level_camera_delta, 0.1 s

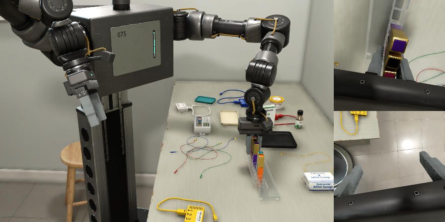R -177 378 852, 33 90 -28, 3 -30 -95, 110. L 299 651 1169, 0 100 -3, -100 0 3, 23. Camera 1500, 0 39 92, 100 1 0

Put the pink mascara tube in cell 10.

R500500500500500500500 L500500500500500500478
